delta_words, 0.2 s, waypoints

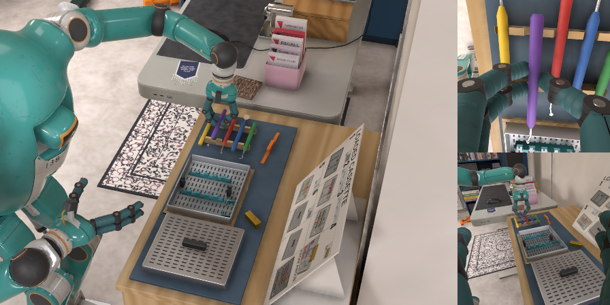R -256 1064 1010, 52 7 85, 85 1 -52, 126, tips 0 -75 146, 12 74 147, -12 74 147. L -29 1300 1540, -7 100 1, 96 7 -28, 6, tips 0 12 145, 12 -11 147, -12 -11 147. Base. Camera 2110, 0 68 73, 100 0 0

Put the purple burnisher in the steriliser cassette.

R near 1 L right 4 up 8 near 52 tipaway 0 close 6t500489496i500508497m500508497 B500500500
